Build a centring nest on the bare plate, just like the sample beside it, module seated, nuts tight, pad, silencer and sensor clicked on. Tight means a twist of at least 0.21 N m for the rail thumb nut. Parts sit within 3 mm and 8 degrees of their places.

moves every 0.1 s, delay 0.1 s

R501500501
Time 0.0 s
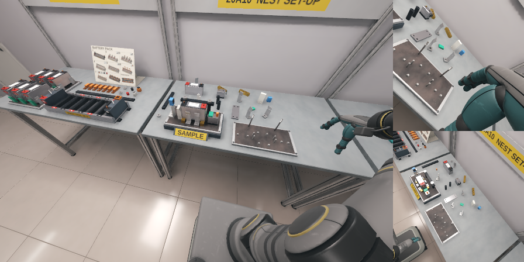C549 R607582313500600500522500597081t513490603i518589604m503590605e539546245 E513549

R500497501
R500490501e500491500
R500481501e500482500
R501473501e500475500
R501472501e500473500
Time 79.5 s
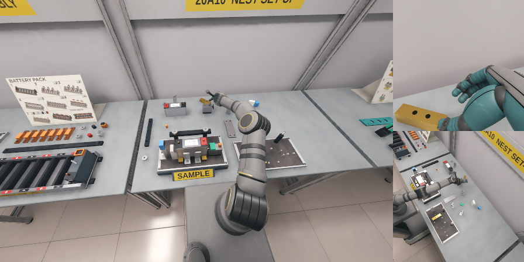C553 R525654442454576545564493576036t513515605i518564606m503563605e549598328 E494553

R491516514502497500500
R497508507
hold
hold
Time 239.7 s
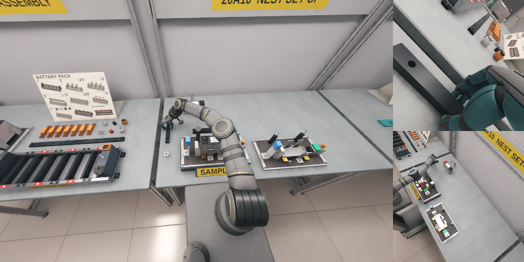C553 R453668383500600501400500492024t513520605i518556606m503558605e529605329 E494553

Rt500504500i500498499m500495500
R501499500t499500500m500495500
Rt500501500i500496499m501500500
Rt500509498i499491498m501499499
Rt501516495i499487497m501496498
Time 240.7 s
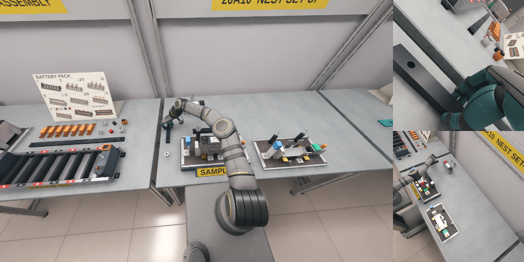C553 R455667383500600500400500493019t513523604i518554606m504555605e531603329 E494553

R533459495500508500500e542465494
R544452493500511500500
R550450492500512500500
R554450491499513500500
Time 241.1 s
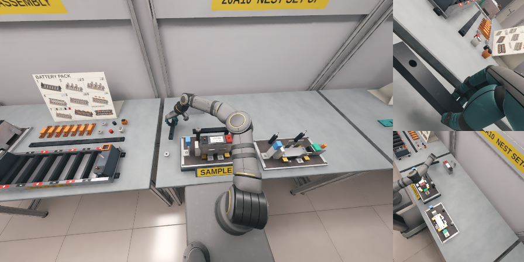C553 R467653381500600501400500504019t513523604i518554606m504555605e546591326 E494553

R555451491499513500500
R556451491499514500500
R555451491500514500500
R556453491500514500500
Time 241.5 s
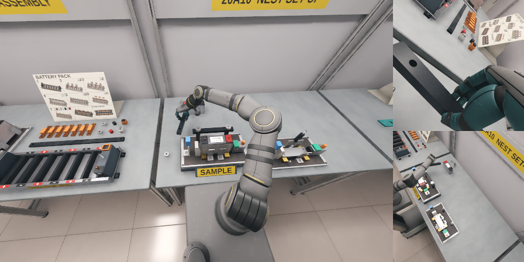C553 R485638378500600501402500520019t513523604i518554606m504555605e560577316 E494553

R558457491500514500500e533473460
R563469490499516500500
R567481490499517500500
R570490489499518500500
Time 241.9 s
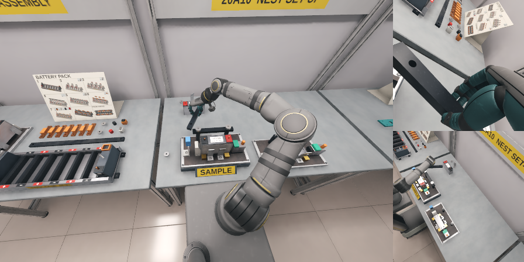C553 R505627375500600501407500537019t513523604i518554606m504555605e571569302 E494553

R571495489500518500500
R572497489500518500500
R572498489499518500500
R571498490499518500500
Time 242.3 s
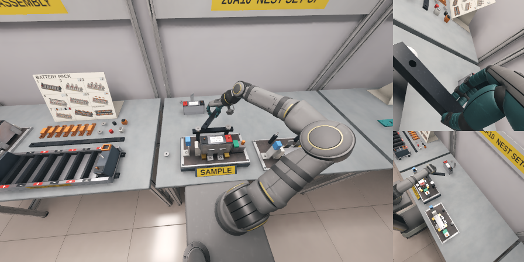C553 R528627372500600501417499555019t513523604i518554606m504555605e578565288 E494553

R571498490499518500500
R571498489500517500500
R571498489500517500500
R571499489500518499500
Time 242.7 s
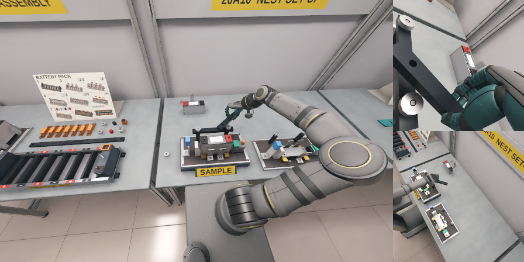C553 R551627369499600500429499571019t513523604i518554606m504555605e583565276 E494553

R571499489499518499500e508504475
R571502489499518499500e508506478
R571504489500518500500e508507482
R571506489500518500500e507507485
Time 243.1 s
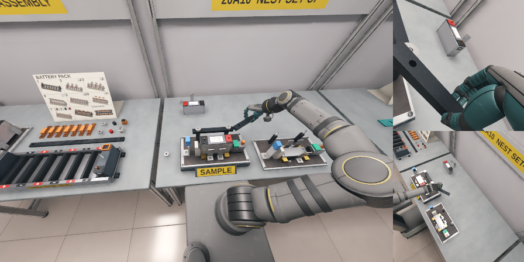C553 R575628365500600500445500584019t513523604i518554606m504554605e585566268 E494553

R571507490500518500500
R570508490500518499500
R569508490500518499500
R570508489500518499500
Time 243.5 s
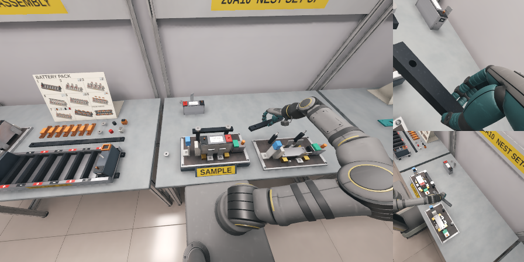C553 R598631362500600500464500593019t513523604i518554606m504554605e588569265 E494553

R569508489500518500500
R566508490499517500500
R561507491499516499500
R551507492500513499500
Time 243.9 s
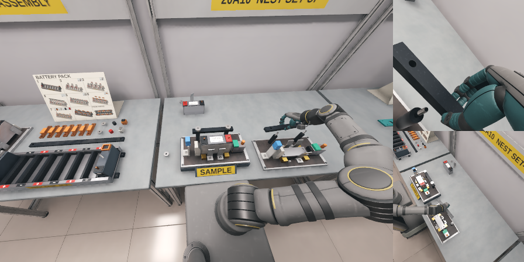C553 R620634359499600500483500598019t513523604i518554606m504554605e591573266 E494553

R539506494500510499500
R524504496500506499500
hold
hold
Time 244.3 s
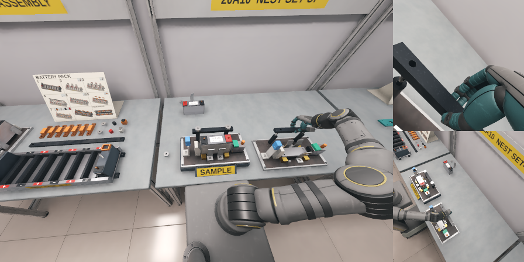C553 R631636357500600500491500600019t513523604i518554606m504554605e593576267 E494553

hold
hold
hold
hold
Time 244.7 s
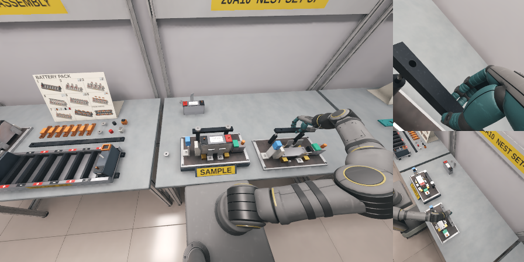C553 R631637357500600500492500600019t513523604i518554606m504554605e593576267 E494553

R498497501
hold
hold
hold
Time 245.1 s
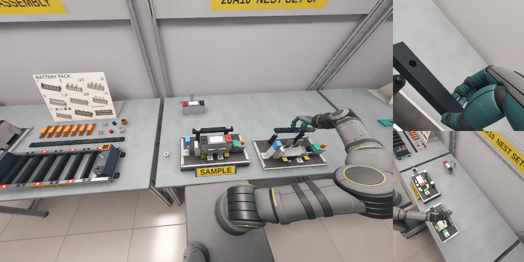C553 R631636357500600500492500600019t513523604i518554606m504554605e593576267 E494553

hold
R498500501501500497500
R497502502502500494500
R497504502
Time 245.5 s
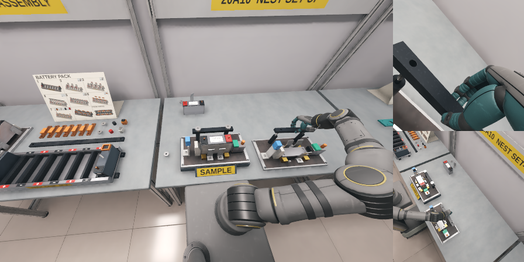C553 R631637357503600500492500600019t513523604i518554606m504554605e592576267 E494553

R497505502502500497500
R498505501
R499506500
R499508500
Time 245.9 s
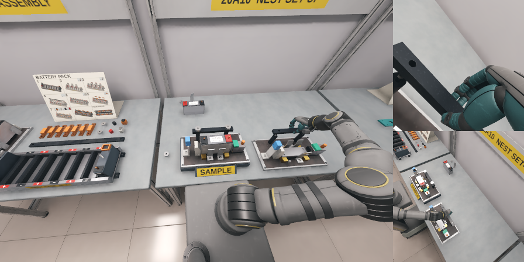C553 R630639358505600502492498600019t513523604i518554606m504554605e592576266 E494553

R499511500
R499514500t503519494i500486496e505508499
R499514500
R499512500
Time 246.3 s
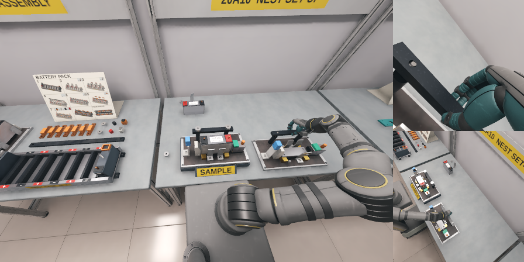C553 R630644358505600502492498600019t513523604i519554606m504555605e594578266 E494553

R499508500
R499504501
hold
hold
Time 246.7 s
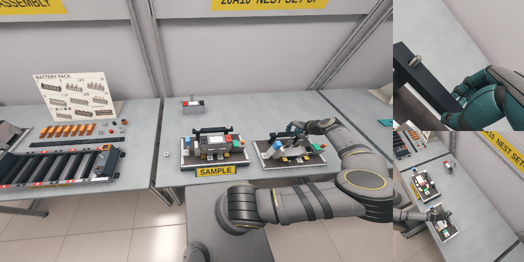C553 R630647358505600502492498600019t514522605i519553606m503554605e594579266 E494553

R499501501t502515496i499490497m499496498
Rt501505499i499497499m500499499
Rt500499500i500501500m500501500
R499501500t500499500i500502500m501502500
Rt500499500i500502500m500502500
Rt500498500i500502500m500503500
Rt500495499i500506499m500506500
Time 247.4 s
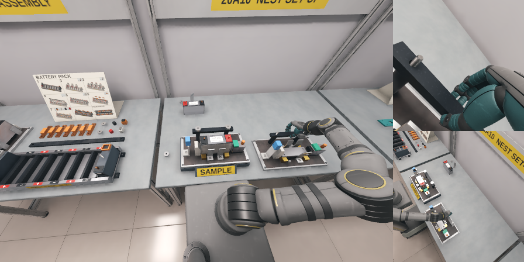C553 R630647358505600502492498600024t513520605i519556606m504557605e594579266 E494553

Rt500492499i500510499m500508500
Rt500495500i499508499
hold
Ri499501500
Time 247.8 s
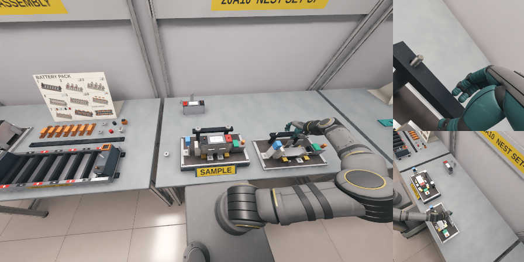C553 R630647358505600502492498600039t513513605i518565605m504565605e594579266 E494553

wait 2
R500493501t500501500i500499500m500499500
R499487501
R499482501
R499482500
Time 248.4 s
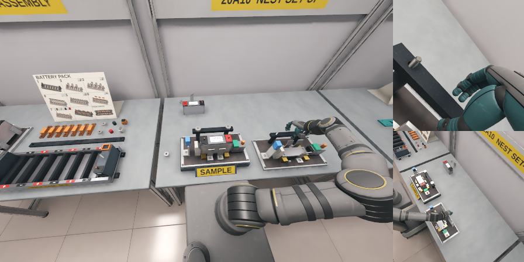C553 R630645358505600502492498600037t513514605i518564605m504564605e594578266 E494553

R500487500
hold
R500497501
hold
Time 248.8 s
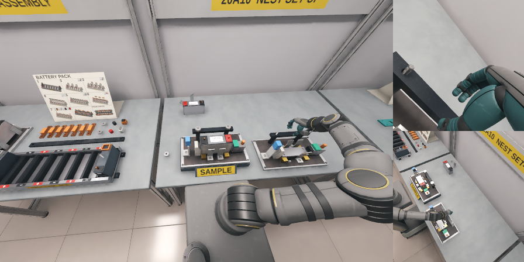C553 R630641358505600502492498600037t513514605i518564605m504564605e593577266 E494553

hold
hold
B501504499
B503513495
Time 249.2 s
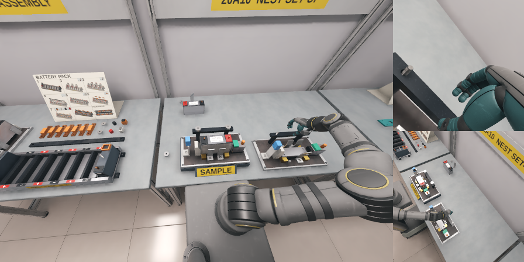C553 R630641358505600502492498600037t513514605i518564605m504564605e592577266 E494553

B505521492
B505520493
hold
hold
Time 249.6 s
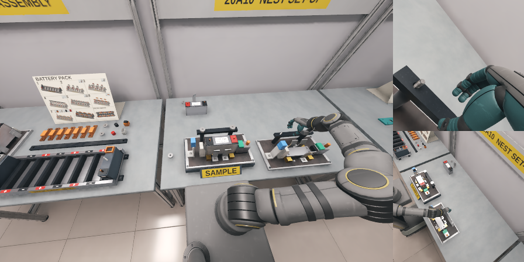C553 R631640358506600502492498600037t513514605i518564605m504564605e594576266 E494553

hold
hold
hold
hold
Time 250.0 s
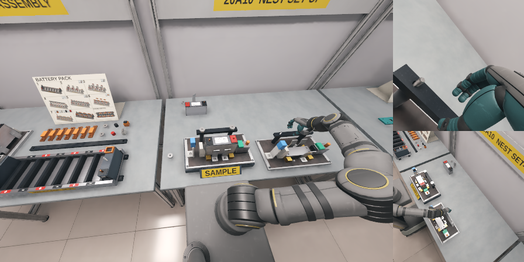C553 R630641358505600502492498600037t513514605i518564605m504564605e593577266 E494553

hold
R492496506501499499500t500503500i500497500m500497500
R482491512501498498500t500504500i500498500m500499500
R468488521503496496500t500510499i500494499m500498500
R458487528504495495500t500501500i500499500m500500501
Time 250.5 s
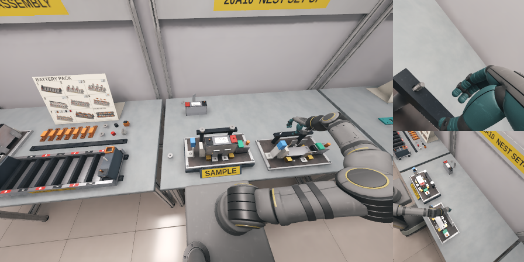C553 R627639360507600503490497600033t513517605i518562605m504562605e591574267 E494553

R448490533505493493500t500507499i500495500m500497500
R443493537505493493500t500497500i500501500m500499500
R439497539506492493500i500501500
R438498540506492493500
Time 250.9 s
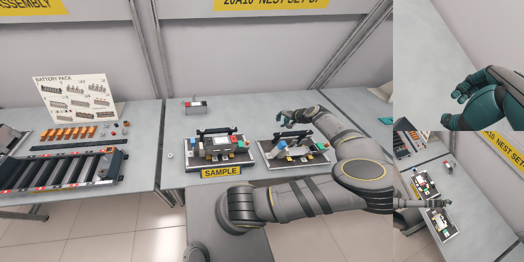C553 R611636371513599509483493598026t513521604i518559605m504560605e586568272 E494553

R438499540507492493500
R438498539507492493500
R438498539507492493500
R438498539507492493500
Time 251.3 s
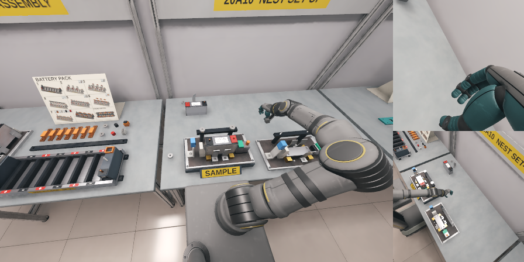C553 R591636384520596518473488596030t513518604i518561605m504561605e579563281 E494553

R439499540507492493500
R439499540507492493500
R439499540508492493500
R439499539508492494500
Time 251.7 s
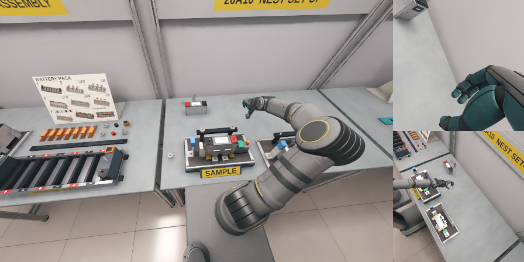C553 R571635397526593527464483592030t513518604i518561605m504561605e567560293 E494553

R438499539508492494500
R438499539508492494500
R438500539508492494500
R438500539509492494500
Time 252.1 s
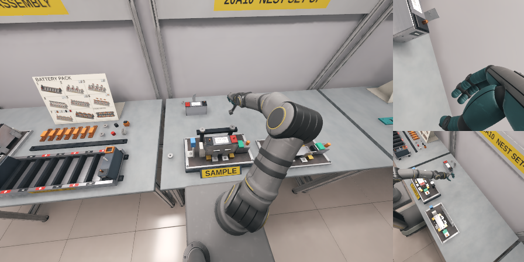C553 R551635411529588538454478586030t513518604i518561605m504561605e551560305 E494553

R439501539509492494500
R439502539509493494500
R439503539509493495500
R439504539509492495500
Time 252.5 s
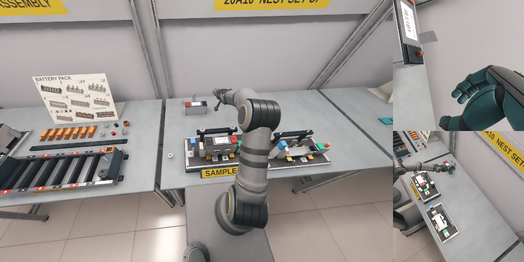C553 R531636424531582548446473580030t513518604i518561605m504561605e536567313 E494553

R440505539509492495500
R441506539509492495500
R443508537508493496500
R447509534508493496500
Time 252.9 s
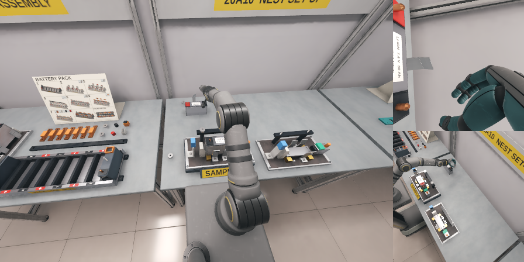C553 R511637437530575559437469572030t513518604i518561605m504561605e524580321 E494553

R456511528507494497500
R467511522506495498500
R481508513
hold
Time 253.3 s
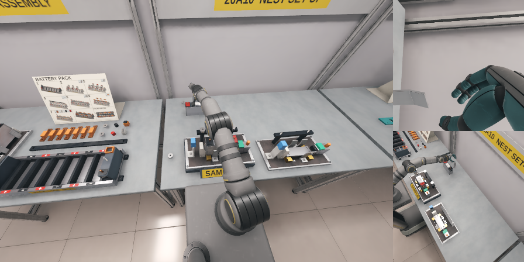C553 R496639446528570566432467565030t513518604i518561605m504561605e520595326 E494553

R499502502
hold
hold
hold
